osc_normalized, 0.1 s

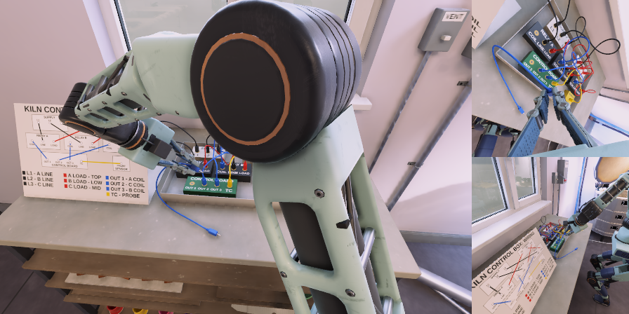R 454 303 181, 45 -39 -80, 71 -39 59, 11. Base. Camera 5 142 588, 77 6 -63, 8 -100 0

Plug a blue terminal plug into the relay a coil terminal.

[0.050, 0.044, 0.023, 0.138, -0.067, -0.102, 1.00, 0.000, 0.000, 0.000]
